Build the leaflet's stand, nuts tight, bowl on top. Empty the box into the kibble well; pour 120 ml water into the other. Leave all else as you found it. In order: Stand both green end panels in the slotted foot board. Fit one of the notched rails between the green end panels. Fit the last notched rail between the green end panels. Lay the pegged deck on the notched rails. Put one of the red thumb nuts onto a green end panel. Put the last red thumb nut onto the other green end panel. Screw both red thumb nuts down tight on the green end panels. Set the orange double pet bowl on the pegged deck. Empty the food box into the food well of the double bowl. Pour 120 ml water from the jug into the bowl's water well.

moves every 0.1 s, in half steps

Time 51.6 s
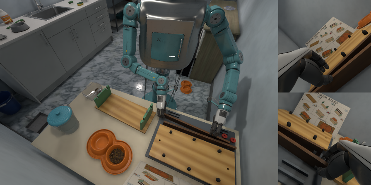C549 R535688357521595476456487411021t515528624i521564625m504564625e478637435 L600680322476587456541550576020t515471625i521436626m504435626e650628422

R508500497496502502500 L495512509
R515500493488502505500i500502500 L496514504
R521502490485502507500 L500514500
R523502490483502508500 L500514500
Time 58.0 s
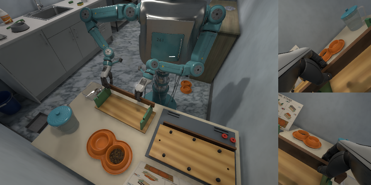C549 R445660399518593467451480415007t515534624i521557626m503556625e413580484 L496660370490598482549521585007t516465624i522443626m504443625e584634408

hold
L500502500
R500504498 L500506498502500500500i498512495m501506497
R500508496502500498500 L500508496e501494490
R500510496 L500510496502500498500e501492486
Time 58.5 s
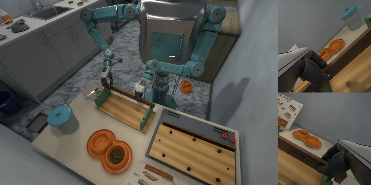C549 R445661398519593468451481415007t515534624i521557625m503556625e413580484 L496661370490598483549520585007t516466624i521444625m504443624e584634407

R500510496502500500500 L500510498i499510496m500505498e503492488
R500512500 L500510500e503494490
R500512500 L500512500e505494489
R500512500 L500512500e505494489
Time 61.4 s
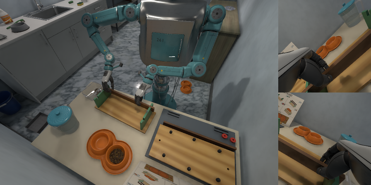C549 R444668398519593469451481415019t515529625i521563626m504563625e414587482 L495668369490598483549519585018t515471625i520438626m504437625e586632404

R500428500t500498500 L500428500e497478472
R500426500 L500428500i501498500e496466458
R500452500 L502454498e497472468
L500484500
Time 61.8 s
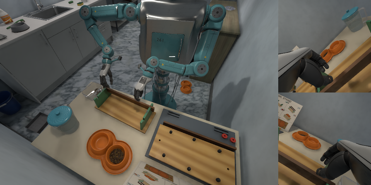C549 R445656398519593469451481415023t515528625i521566626m504565625e413577485 L496656369491598483549519585022t515472625i521435626m504435625e585627398

hold
hold
R500500498
R500498498 L500498498
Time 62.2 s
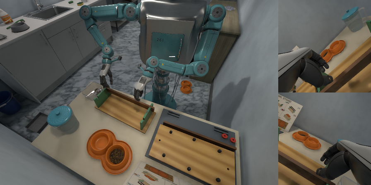C549 R445656398519593469451481415023t515528625i521566626m504565625e413577485 L496656369491598483549519585022t515472625i521435626m504435625e585627397

Re500502502 Le497512494
Re498504504 Le495524490
Re498504504 Le495528488
R500498500e500502502 L500498500e495522488
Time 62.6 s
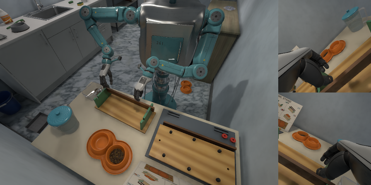C549 R445656398519593469451482415023t515528625i521566626m504565625e413578485 L496656369490598484549519585022t515472625i521435626m504435625e584630396

R500502502e500504502 L500500502e495516492
Le498508496
R500500500
hold
hold
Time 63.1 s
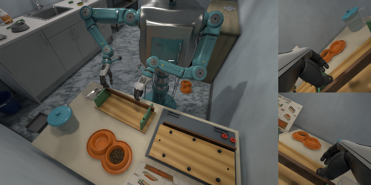C549 R445656398519593469451481415023t515528625i521566626m504565625e413578486 L495656369491598483549519585022t515472625i521435626m504435625e583632395

hold
R527500483498500500500t500501500i500499500m500499500 L531502485498500502500t500499500i500501500
R555500467496500502500 L561502468496498502500
R574500455494498505500 L586502454494498503500
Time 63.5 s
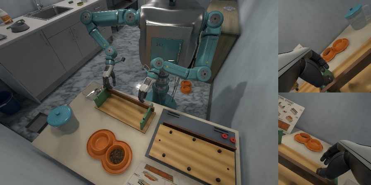C549 R452656393518593467451479415021t515529625i521565626m504565625e412584482 L504656365489598481548521585021t515471625i521435626m504435625e590634394

R584500450492498505500 L594500449494498503500t500499500e599502485
R586500450492498503500 L598502449494498503500e603496488
R588500450492498503500 L598502449492498505500e604492496
R588500450492496505500 L598502449492498505500e603488502
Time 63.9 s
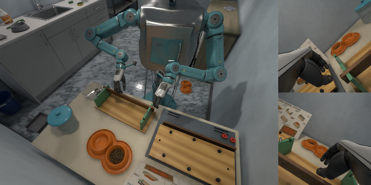C549 R471656382516591462454473416021t515529625i521565626m504564625e416606469 L525656354487596476546527584020t515471625i521435626m504435625e612633392

R588500448492496505500 L598502451494498503500e601482507
R586500448492498503500 L600502449494496503500e597476511
R588502450492498503500 L598500449492496503500e594470517
R588500450492498503500 L598500449492498503500m500501500e590466522
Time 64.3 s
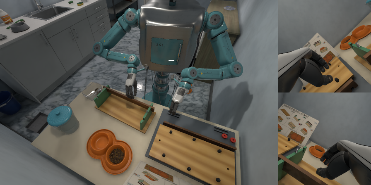C549 R489656371515589458456468416021t515529625i521565626m504564625e429623453 L546656343485594471544533584020t515471625i521435626m504435625e633628394

R588500450492498503500 L598502449492498505500e587464524
R586502448492498505500 L598502449494498505500
R588502450492496505500 L598502449494498503500
R588500450492496503500e579524442 L600500449492496503500
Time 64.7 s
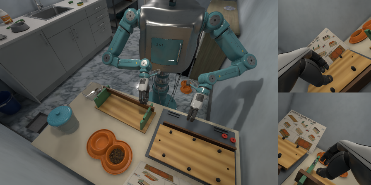C549 R508656360513587453459462417021t515529625i521565626m504564625e445633438 L567656331483593466542538583020t515471625i521435626m504436625e650620400

R586500450492498503500e579514442 L600502449492496505500
R586500450492498503500e579510446 L598502449492498505500
R586500450492498503500e582506452 L598502449492498503500
R586500448492496503500e582500456 L598502449494498503500
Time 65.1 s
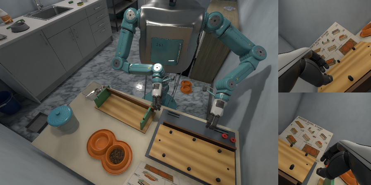C549 R527656349511585449461456419021t515529625i521565626m504564625e463636427 L589656320481590461539543581020t515471625i521435626m504436625e661611405

R588502450492496503500e585494460 L598502449492498503500
R586512450492498503500e585492466 L596512449492496505500
R580526452492498503500e584490472 L592526453494496505500
R567554464494496503500e566482474 L575552461494498503500
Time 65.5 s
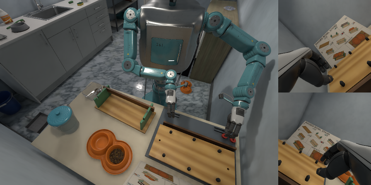C549 R545660338510583444463451421021t515529625i521565626m504564625e482634419 L609660310480587456536549580020t515471625i521435626m504436625e665607408

R548574473e552478475 L552576471
R523578484e537490489 L527580485
R507564493e524504504 L510564495498498500500
R500538500500500500500e513506507 L502536500
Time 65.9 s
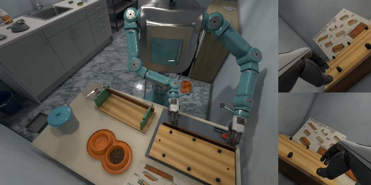C549 R550675335510582444464450421021t515529625i521565626m504564625e491632417 L614675307479587455536550579020t515471625i521435626m504436625e659616408

R498514502 L500514502
hold
hold
hold
hold
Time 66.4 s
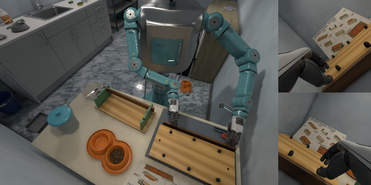C549 R549675335510582444464450421021t515529625i521565626m504564625e491632417 L614676307479587454535550579020t515471625i521435626m504436625e659618408

R507512515 L500510498500502500500
R515522529 L500524498
R517522529 L500538498
R512516521 L500544500
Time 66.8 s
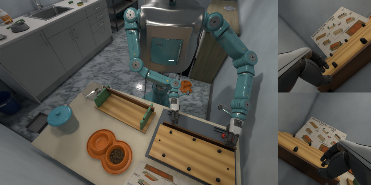C549 R552679340510582444464450421021t515529625i521565626m504564625e493634420 L614682307479587455536550579020t515471625i521435626m504436625e656620408

L498544500
R500502504 L500538500
L500524500
hold
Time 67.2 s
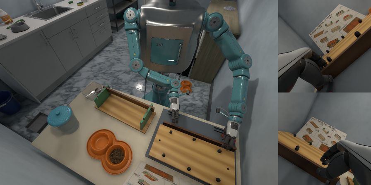C549 R552680341510582444464450421021t515529625i521565626m504564625e493635420 L614688307479587455536550579020t515471625i521436626m504436625e652625407

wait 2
Lt500494500i500506500m500504501
hold
Lt500494500i500506500m500505500
Lt500499499i500502499m500506499
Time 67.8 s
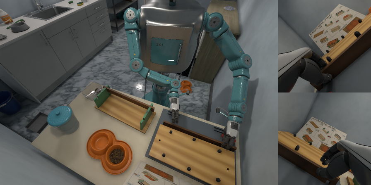C549 R552680341510582444464450421021t515529625i521565626m504564625e493635420 L614688307479587455536550579012t515467625i521440626m504440626e652625407

Lt500498499i500503499m500502499
Lt501492497i499505498m500502499
Lt501485496i499508498m501502499
Lt502482494i499510497m501504498
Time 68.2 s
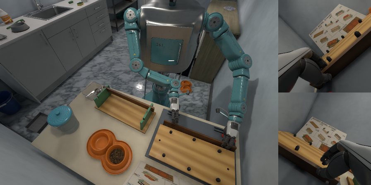C549 R552680341510582444464450421021t515529625i521565626m504564625e493635420 L614688307479587455536550579009t515466624i521442625m504442625e652625407

Lm500505498
Li500511496
hold
hold
L500500500500506500500
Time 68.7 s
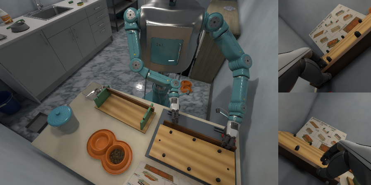C549 R552680341510582444464450421021t515529625i521565626m504564625e493635420 L614688307479587455536550579007t515464624i522443625m504442625e652625407

L502498502500510500500
L504498502500512500500
L502498504500514500500
L502496504500514500500
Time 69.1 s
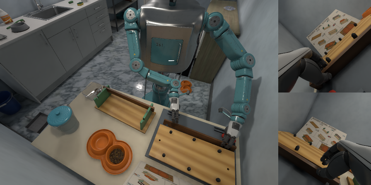C549 R552680341510582444464450421021t515529625i521565626m504564625e493635420 L614688307475587457544550575007t516465624i522442626m504443625e652622404

L504498502502510500500
hold
hold
hold
Lt500484495
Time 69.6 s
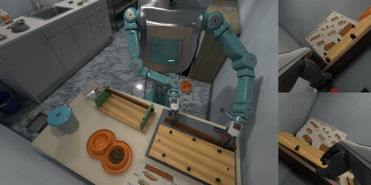C549 R552680341510582444464450421021t515529625i521565626m504564625e493635420 L615688307473587458546550574007t516465624i522443626m504443625e652620403

R500502500500502500500
R505508506500506500500
R509514511500510500500
R507520509498510500500 L500500502500498500500
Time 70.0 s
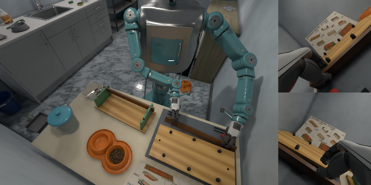C549 R553681342508582443461450423020t515530624i521565626m504564625e496635421 L615688307473587458546550574007t516465625i522443625m504443625e652620403

R502528504500508498500 L498500502500496500500
R498536496 L498500500500492500500
R495530490500502500500 L498498500500492500500
R497518494
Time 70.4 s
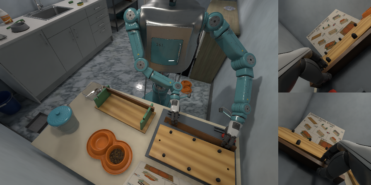C549 R553687342506582443458450424020t515529625i521565626m504564625e501636423 L614688308475587457542550576007t515465625i522443625m504443625e653622405

L500498500498498500500
hold
L500502500
hold
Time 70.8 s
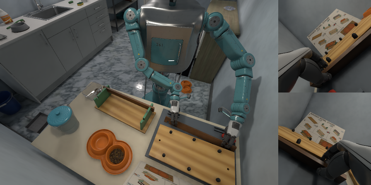C549 R553688342506582443458450424020t515529625i521565626m504564625e502636423 L614688308476586456542550576007t515465625i522443625m504443625e653622405

Rt501504500i500496500m500497500
Rt501506500i500494500m500495500
Ri500493500m500495500
Rt500506500i500493500m500494500
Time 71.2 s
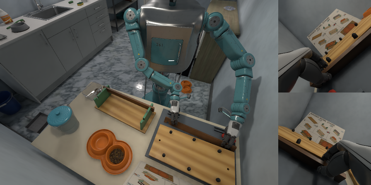C549 R553688342506582443458450424011t515534625i521559626m504560626e502636423 L614688308476586456542550576007t515465625i522443625m504443625e653622405

Rt500504500i500493500m500494500
Rt500502499i500497499m500499499
Rt501509497i500494497m501498498
Rt501515495i499491496m501497498
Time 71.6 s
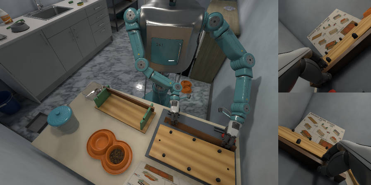C549 R553688342506582443458450424008t515534625i521557626m504558625e502636423 L614688308476586456542550576007t515465625i522443625m504443625e653622405

Rt502518494i499489496m500495498
hold
Ri499488495m500495498
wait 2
R500466500 L500466500
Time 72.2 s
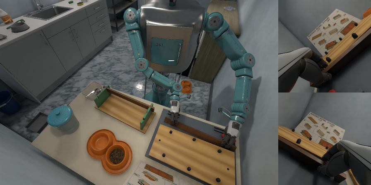C549 R553688342506582443458450424007t515535625i520557626m504557625e502636423 L614688308476586456542550576007t515465625i522443625m504443625e653622405

R500430500e466490479 L500428498
R500404500e461484473 L500402500
R496394500e464482475 L498396502
R486392503e460480476 L486394503502500500500
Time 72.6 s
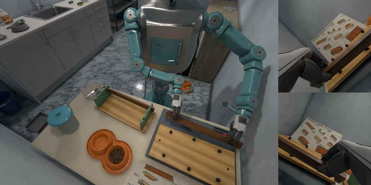C549 R553669342506582443458450424007t515535625i520557626m504557625e494633419 L614669307476586456542550576007t515465625i522443625m504443625e662610406

R471400507502500498500e449476473 L471400507504500498500t501483494m501503499
R439430516506500497500e426482483 L441430518508500495500
R412460524510500495500e406494503 L414462526510502495500
R396484528512500495500e395502520 L396484528510502495500
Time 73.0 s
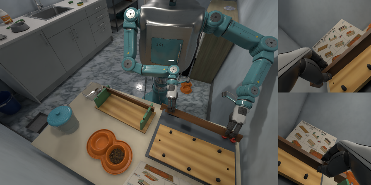C549 R541654345508584446457454422007t515535625i520557626m504557625e479630416 L602654311478589460543545578007t515465625i522443625m504442625e665597402

R392494528510500495500e394500530 L392494528512500495500
R392498530510502495500e397496536 L392498530512500495500
R394498530511502493500e399488542 L392500530511502493500
R394500530511500493500e402482549 L392500530511502493500
